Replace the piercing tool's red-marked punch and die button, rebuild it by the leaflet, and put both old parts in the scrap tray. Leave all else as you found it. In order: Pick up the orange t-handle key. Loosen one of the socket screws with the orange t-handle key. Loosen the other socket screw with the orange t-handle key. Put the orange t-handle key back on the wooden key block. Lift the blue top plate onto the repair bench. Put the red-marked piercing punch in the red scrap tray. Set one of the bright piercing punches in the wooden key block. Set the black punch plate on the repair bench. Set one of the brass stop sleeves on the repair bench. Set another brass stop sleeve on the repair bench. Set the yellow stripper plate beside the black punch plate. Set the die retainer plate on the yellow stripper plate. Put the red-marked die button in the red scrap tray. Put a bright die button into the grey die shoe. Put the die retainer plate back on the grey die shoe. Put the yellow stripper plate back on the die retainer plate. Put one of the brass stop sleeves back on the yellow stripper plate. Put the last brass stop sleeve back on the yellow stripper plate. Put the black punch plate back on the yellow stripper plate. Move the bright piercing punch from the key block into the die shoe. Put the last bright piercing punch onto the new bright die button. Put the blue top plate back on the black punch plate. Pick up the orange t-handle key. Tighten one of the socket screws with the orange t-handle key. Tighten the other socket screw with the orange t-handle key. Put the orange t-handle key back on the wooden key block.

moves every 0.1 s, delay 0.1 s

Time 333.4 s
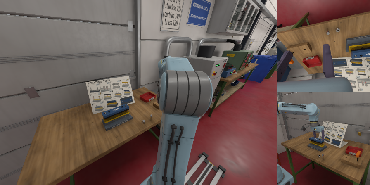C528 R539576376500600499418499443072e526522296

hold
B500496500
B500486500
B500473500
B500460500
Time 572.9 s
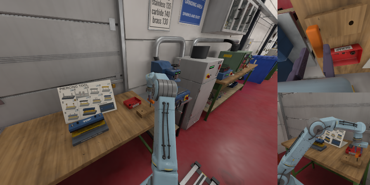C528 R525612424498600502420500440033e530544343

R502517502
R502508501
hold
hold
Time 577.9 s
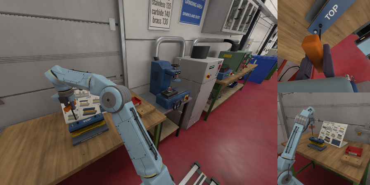C528 R404584355500600500600500499021e480544325

hold
hold
hold
R500506501500493500500
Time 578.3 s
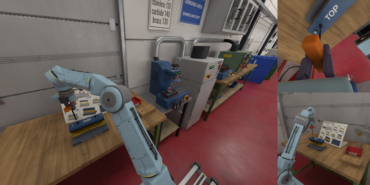C528 R404584355500600500600500499021e480544325

R500512501500487500500
R500515501500490500500
R500513501500495500500
R500507501
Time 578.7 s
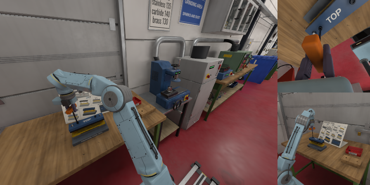C528 R404589356500600500599500512021e481544327

R500505500500499500500
hold
hold
R499498501
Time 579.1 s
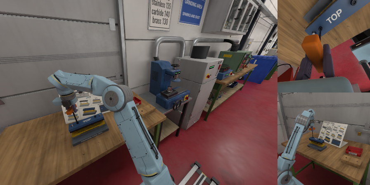C528 R404589356499600500599501514021e481544327

R499491501
R500483499
R501481499
hold
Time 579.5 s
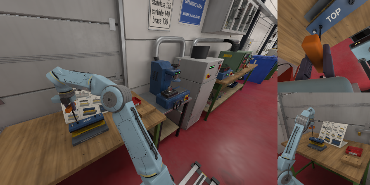C528 R404584356499600500599501514021e480544326

R500499500
R500503500
R500503500
R500502500
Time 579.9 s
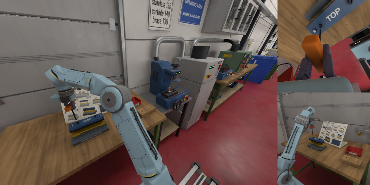C528 R404584356500600500599500514021e480544326

hold
hold
R500507501
R500513501501501500500
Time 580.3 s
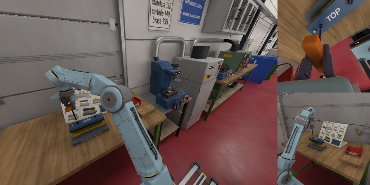C528 R404585356500600500599500514021e480544326

R500515501
R500512500
R500507500
hold
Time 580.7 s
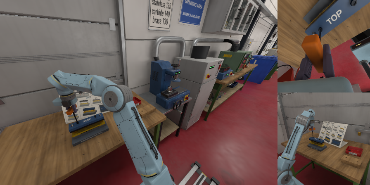C528 R404590356500600500599500513021e481544327

hold
R500500499500511500500
R500500498499523500500e499501500
R499500497500535500500
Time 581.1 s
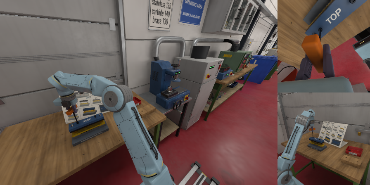C528 R404590355500600500600500501021e481544327

R499500496500544500500
R498500496500548500500
R497500496500550500500
R497500497500551500500
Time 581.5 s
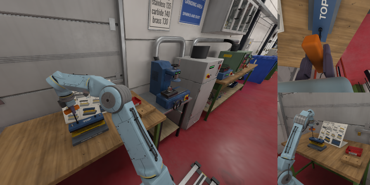C528 R404590354500600500579500439021e480543324

R496500497500550500500
R496500498500551500500
R496500499500551500500
R496500500500551500500
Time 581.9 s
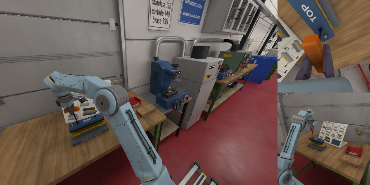C528 R402590353500600500515500401021e477543321

R495500501500552500500
R495500501500553500500e493502497
R496500502500554500500
R497500503499553501500
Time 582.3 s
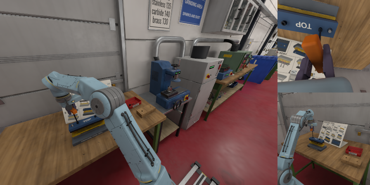C528 R400591353500600500439500421021e474543318

R498500504499553500500
R498500504499553500500
R499500504500554500500
R500500504500553500500
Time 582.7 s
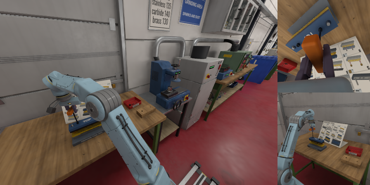C528 R399591355500600500401500490021e471544316

R501500505499553501500
R502500505499554501500
R503500504499554501500
R504500503500553501500
